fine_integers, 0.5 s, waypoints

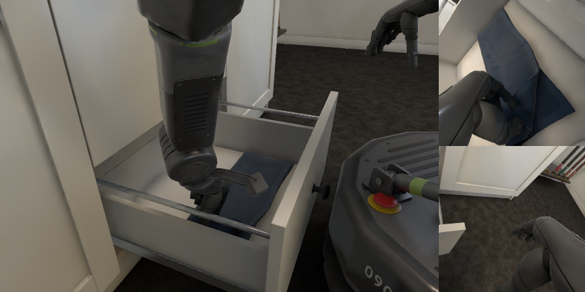R 343 -45 390, 0 0 -100, 100 0 0, 96, tips 15 -12 123, 21 106 124, 4 106 125, -13 107 122, -28 104 102. L 240 423 148, 0 19 -98, -71 69 13, 8, tips 16 -31 123, 16 -65 124, 7 -43 71, -10 -40 64, -21 -39 58. Camera -183 545 568, 82 -28 -50, -34 -94 -2
34340,-4519,38955,22220,22187,-72,9600,1495,-1203,12307,2111,10564,12424,395,10633,12533,-1255,10668,12163,-2815,10435,10223,23971,42257,14779,-11816,28120,2711,767,1557,-3130,12276,1613,-6454,12374,651,-4340,7146,-977,-3981,6407,-2132,-3908,5770

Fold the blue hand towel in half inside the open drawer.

34350,-4534,38945,22218,22187,-68,9600,1492,-1200,12307,2112,10562,12425,393,10631,12533,-1256,10666,12164,-2816,10434,10224,23673,43060,23656,-11269,26904,2682,1691,1526,-2435,12415,1484,-6931,12515,650,-4338,7365,-978,-3982,6581,-2123,-3907,5932
